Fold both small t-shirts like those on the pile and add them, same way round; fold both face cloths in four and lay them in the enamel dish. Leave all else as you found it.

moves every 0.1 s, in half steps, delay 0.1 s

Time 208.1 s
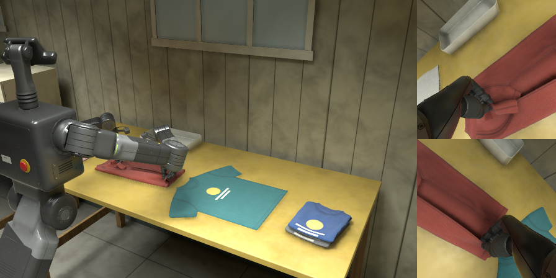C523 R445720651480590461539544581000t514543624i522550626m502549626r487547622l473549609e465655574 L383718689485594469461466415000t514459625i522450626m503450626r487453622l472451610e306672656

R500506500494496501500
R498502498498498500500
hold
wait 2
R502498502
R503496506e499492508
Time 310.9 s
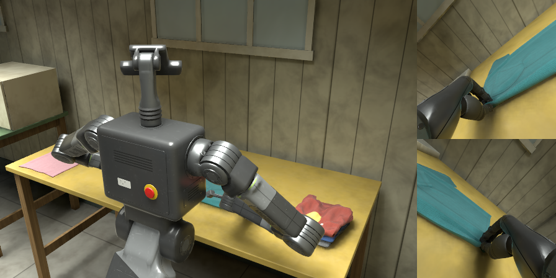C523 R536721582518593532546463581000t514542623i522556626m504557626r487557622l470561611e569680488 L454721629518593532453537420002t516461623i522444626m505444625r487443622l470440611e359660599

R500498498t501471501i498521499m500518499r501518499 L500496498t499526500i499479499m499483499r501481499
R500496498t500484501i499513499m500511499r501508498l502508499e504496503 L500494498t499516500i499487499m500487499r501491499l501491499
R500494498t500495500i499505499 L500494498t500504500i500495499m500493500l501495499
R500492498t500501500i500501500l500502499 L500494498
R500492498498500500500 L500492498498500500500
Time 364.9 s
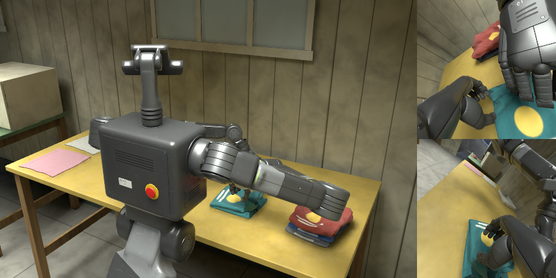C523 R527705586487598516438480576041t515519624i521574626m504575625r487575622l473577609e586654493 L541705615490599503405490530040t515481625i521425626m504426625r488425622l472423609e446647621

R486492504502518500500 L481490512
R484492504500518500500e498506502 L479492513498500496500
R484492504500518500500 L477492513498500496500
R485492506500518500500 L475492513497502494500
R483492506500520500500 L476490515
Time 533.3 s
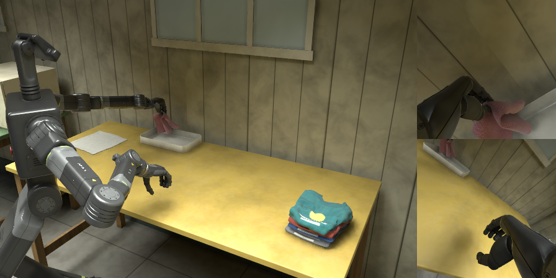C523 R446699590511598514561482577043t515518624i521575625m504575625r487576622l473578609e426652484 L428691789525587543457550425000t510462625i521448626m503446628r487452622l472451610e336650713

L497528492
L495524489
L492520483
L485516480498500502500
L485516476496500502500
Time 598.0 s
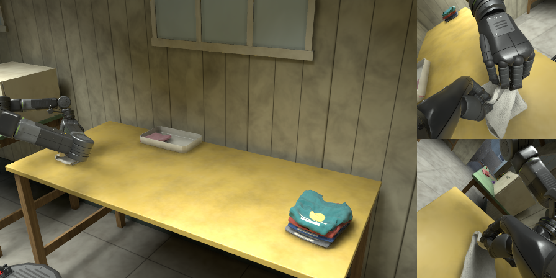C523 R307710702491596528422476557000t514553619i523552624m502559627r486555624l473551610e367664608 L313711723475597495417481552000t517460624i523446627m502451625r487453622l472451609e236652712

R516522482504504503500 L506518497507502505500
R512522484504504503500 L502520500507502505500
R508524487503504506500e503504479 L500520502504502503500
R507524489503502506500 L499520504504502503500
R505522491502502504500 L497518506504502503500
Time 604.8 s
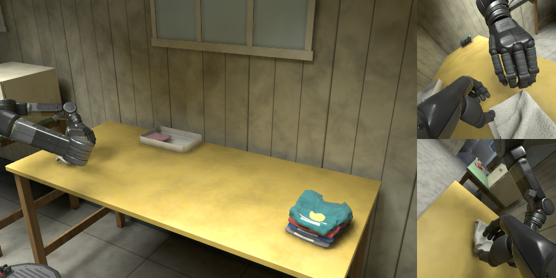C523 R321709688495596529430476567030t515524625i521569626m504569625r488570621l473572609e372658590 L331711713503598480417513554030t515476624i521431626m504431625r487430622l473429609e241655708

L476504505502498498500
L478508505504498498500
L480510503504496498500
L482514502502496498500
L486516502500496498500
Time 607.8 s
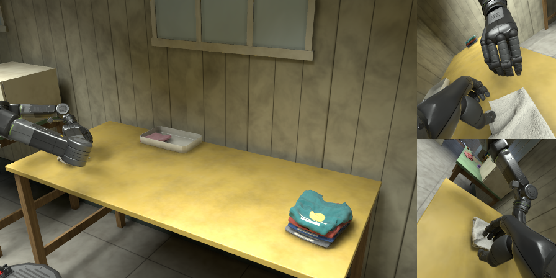C523 R324705684497597526443477579030t515524625i521569626m504569625r488570621l473572609e373656585 L329711713511598484415517549035t515478624i521428626m504428625r487427622l473426609e232657712

R514484480494526503500 L476488499501500494500
R514484482496526502500 L466490502501500494500
R514486480497526504500 L458490505501498494500
R516488480497528504500 L453492508501498494500
R518488480497528504500 L451492508501500494500
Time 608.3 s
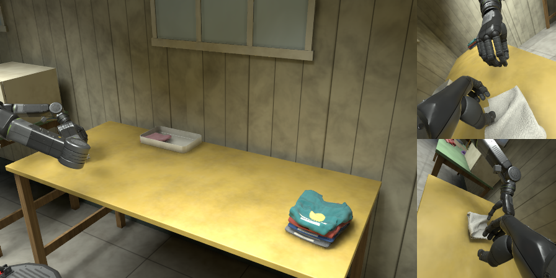C523 R329702679499598522466479592030t515524625i521569626m504569625r488570621l473572609e373655577 L320708714516598486415521548035t515478624i521428626m504428625r487427622l473426609e219659715

R518488480496528502500 L453496508501500494500
R518488482496526502500 L457496508
R516490482497526504500 L460498505499500496500
R514492482497526504500 L466502504499500496500e462500505
R512492482498524502500 L470510504
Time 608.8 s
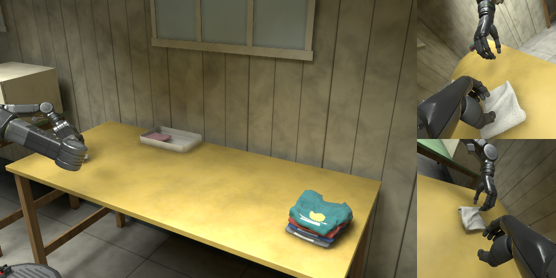C523 R334700674500598519490481598030t515524625i521569626m504569625r488570621l473572609e372654572 L310708716520597486416524548035t515478624i521428626m504428625r487427622l473426609e208660717

R512492484498522502500 L474514503502500498500
R512494486498520502500 L476516503
R511496489498518502500 L480516503500500498500
R509496491498514502500 L482516502500498498500
hold
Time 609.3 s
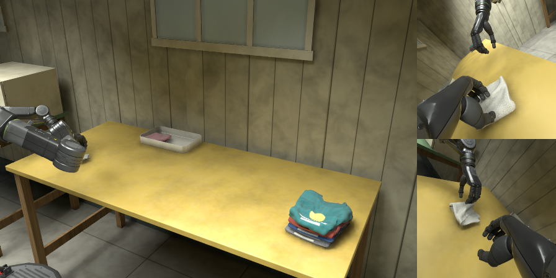C523 R337699671501598518507482598030t515524625i521569626m504569625r488570621l473572609e372653569 L305713717522597487416525548035t515478624i521428626m504428625r487427622l473426609e202662716

R500498498500502500500
hold
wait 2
L496504501
L494508503
L492510503
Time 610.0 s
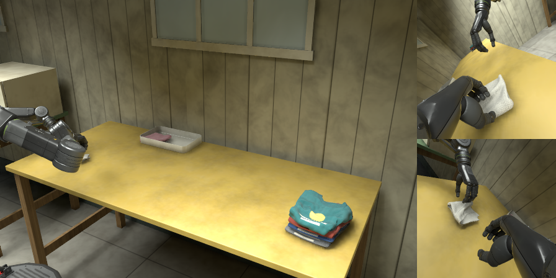C523 R337699671501598518508482598030t515524625i521569626m504569625r488570621l473572609e372653568 L304714717522597487416525548035t515478624i521428626m504428625r487427622l473426609e202663716

L492512503
L492514503
L494516501
L496518501
L498518498
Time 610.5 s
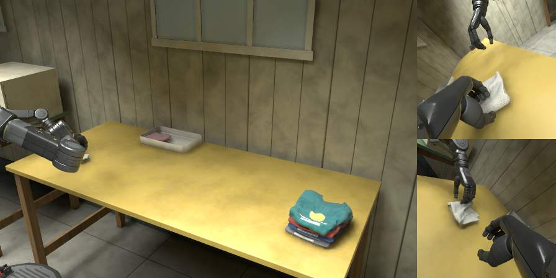C523 R337699671501598518508482598030t515524625i521569626m504569625r488570621l473572609e372653568 L303718718522597487416525548035t515478624i521428626m504428625r487427622l473426609e202665714

L498516500
L498514500
L498512500
L498510500t500498500i500503500m500502500r500503500l500502500
L500506500500500498500t500495499i500503499m500501500r500506500l500506500
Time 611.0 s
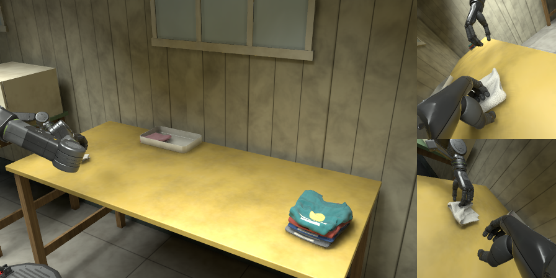C523 R337699671501598518508482598030t515524625i521569626m504569625r488570621l473572609e372653568 L303722718522597487416525548035t515478624i521428626m504428625r487428622l473426609e203667713

L500502498498500496500t500498500i500503500m500502500r500502500l500502500
L500500498498500496500t500496500i500503500m500501500r500505500l500505500
L500500498498500496500t501486497i500508498m500503499
L502498498t500497500i500504500m500504500
L502498498498500496500t500498501i500504501r500504500l500504500
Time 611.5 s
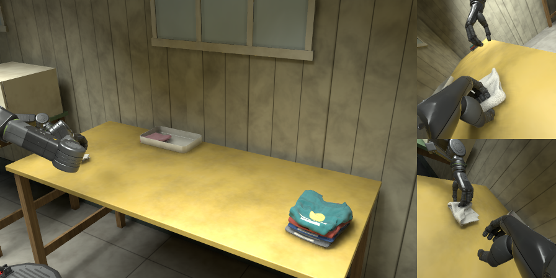C523 R337699671501598518508482598030t515524625i521569626m504569625r488570621l473572609e372653568 L304722717525596485417529547020t516468623i521434625m504432624r487434622l472432609e203668712

Li500502501m500503501
L500500498498500496500t500498501i500505500m500504501r500505500l500505500
L502500498499500496500t500496500m500504501
L502500498498500496500t500494500i500506500m500505500r500505499l500504500
L500500498498500496500m500506500
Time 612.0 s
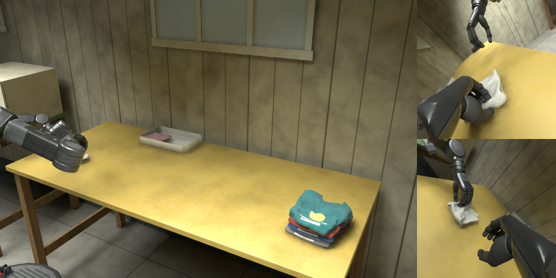C523 R337699671501598518508482598030t515524625i521569626m504569625r488570621l473572609e372653568 L305722717528595484418532547015t515467625i521439626m504437626r487439622l472438609e203669712

L500500498498500496500t501488496i500507497m500504498r500506500l500505500
L500500498499500496500t503472488i499516493m500509496r500506500l500506500
L502502498498500496500t505460478i499524489m501513494r500506500
Lt506461478
Lt506463478
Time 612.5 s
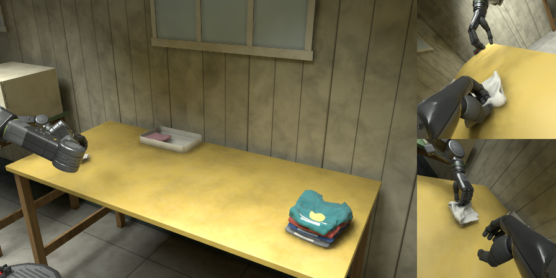C523 R337698671501598518508482598030t515524625i521569626m504569625r488570621l473572609e372653568 L305722716531593482419536546003t515460623i520441625m505442625r487446622l472445609e203671711

Li500524489m500511495
Li500525489
L498502500l500501500
Lt505463478m500512495
Li499526489
Lr501502499
Li499526488m501512494r501503499
Lt506462477m501512494l500501500
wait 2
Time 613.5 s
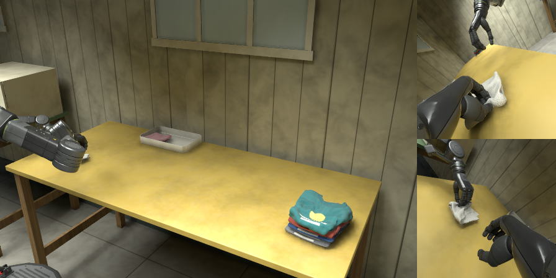C523 R337698671501598518508482598030t515524625i521569626m504569625r488570621l473572609e372653568 L305722716531593482419536546002t516460623i521442626m504443625r488447622l472447609e203671711

L498492500
L500480498
L502472498
L504466498502500502500e500478512
L506460497e500474514
L507458495e502476514
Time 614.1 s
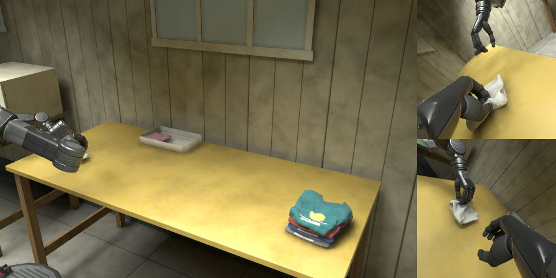C523 R337698671501598518508482598030t515524625i521569626m504569625r488570621l473572609e372653568 L306716716530594483419535547002t516460623i521442626m504443625r488448622l472448609e202667713

L509460493500500502500
L511458493502500504500
L513458492503500506500
L517458488503500506500
L519456488505500507500
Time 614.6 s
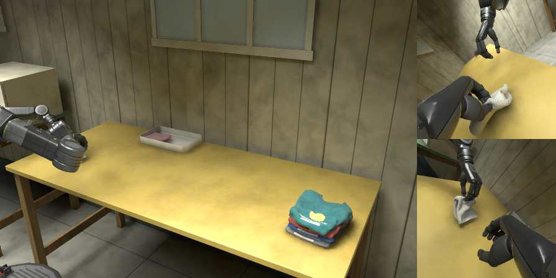C523 R337699671501598518508482598030t515524625i521569626m504569625r488570621l473572609e372653568 L309706714527595484418531547002t516460623i521442626m504443625r488448622l472448609e204661716

L519458488505500507500
L517458488503500508500
L515458488503500508500
L513456492505500505500
L511458493505500505500
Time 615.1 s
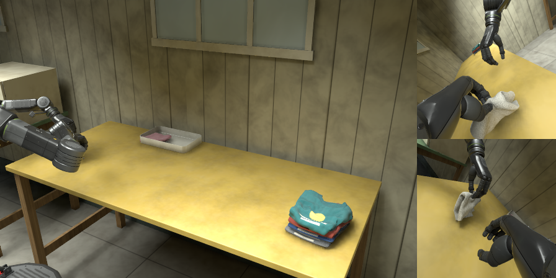C523 R338699671501598518508482598030t515524625i521569626m504569625r488570621l473572609e372653568 L314696711521597488416524548002t516460623i521442626m504443625r488449622l472448609e209654719

L507460493503500506500e516468512
L505460495503500506500e513468510
L503464496502500504500e513472508
L503466496502500504500
L501472496
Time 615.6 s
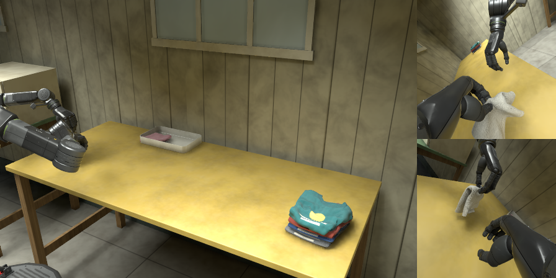C523 R338698671501598518508482598030t515524625i521569626m504569625r488570621l473572609e372653568 L316687710516598490415519549002t516460623i521442626m504443625r488449622l472448609e213647721

L502474498502500502500
L500484498
L498492500500500502500
hold
hold
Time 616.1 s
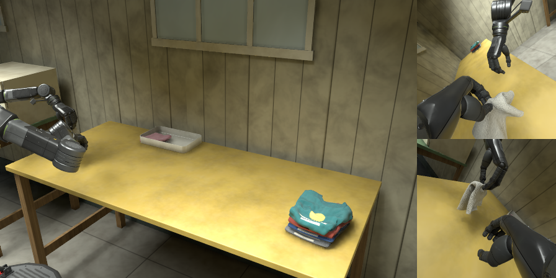C523 R338699671501598518508482598030t515524625i521569626m504569625r488570621l473572609e372653568 L317683710515599491414517549002t516460623i521442626m504443625r488449622l472448609e214645722

hold
hold
hold
hold
hold
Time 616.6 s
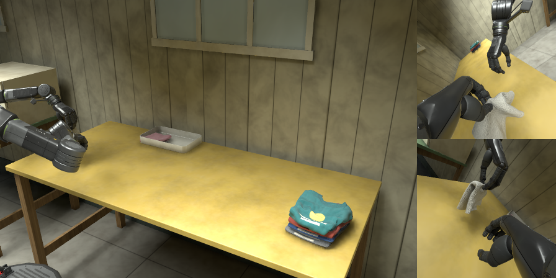C523 R338699671501598518508482598030t515524625i521569626m504569625r488570621l473572609e372653568 L317683710514599491414517549002t516460623i521442626m504443625r488449622l472448609e214645722

hold
hold
hold
hold
hold
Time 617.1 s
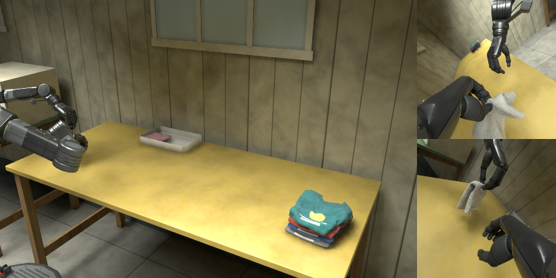C523 R338699671501598518508482598030t515524625i521569626m504569625r488570621l473572609e372653568 L317683710514599491414517549002t516460623i521442626m504443625r488449622l472448609e214645722

hold
hold
hold
hold
hold
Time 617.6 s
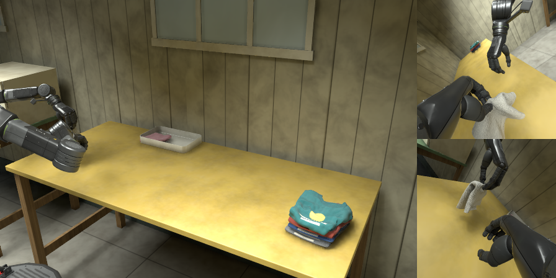C523 R338699671501598518508482598030t515524625i521569626m504569625r488570621l473572609e372653568 L317683710514599491414517549002t516460623i521442626m504443625r488449622l472448609e214645722

hold
hold
hold
hold
B501499499
B504494494
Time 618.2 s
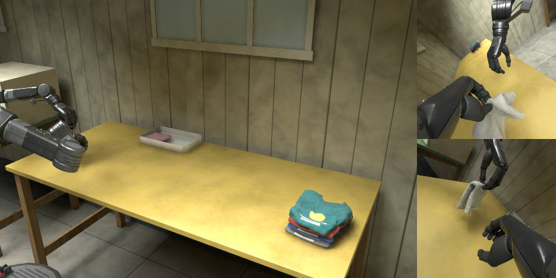C523 R338699671501598518508482598030t515524625i521569626m504569625r488570621l473572609e372653568 L317683710514599491414517549002t516460623i521442626m504443625r488449622l472448609e214645722

B508486487
B513477479
B517468472
L508500497 B521460464
B524455459
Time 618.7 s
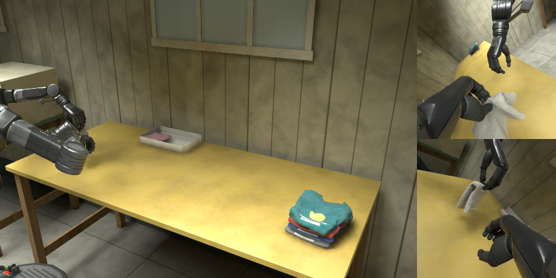C523 R354698664503598517515482597030t515524625i521569626m504569625r488570621l473572609e384653557 L336683704514598490418517555002t516460623i521442626m504443625r488449622l472448609e240645724

B527450454
B528446451
B530442447
B531440445
B531439445
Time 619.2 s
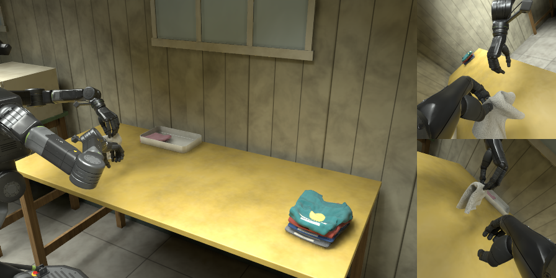C523 R395699640506598517533483593030t515524625i521569626m504569625r488570621l473572609e404653529 L385683684512599488430517569002t517460623i521442626m504444625r488449621l472448609e295645720

B531439445
B529443449
B528446451
B526451455
B523457460
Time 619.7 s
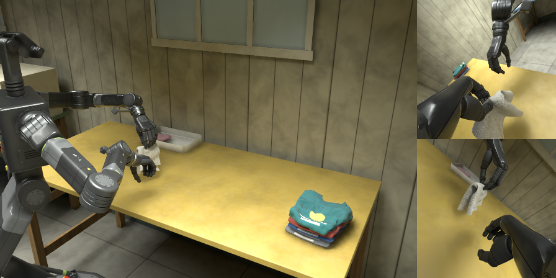C523 R433699606509598515551482584030t515524625i521569626m504569625r488570621l473572609e419653497 L432683651509599486445517582001t517459623i521442626m504444625r488449621l472448609e349644706

B520464467
B516471473
B512479480
B507487488
hold
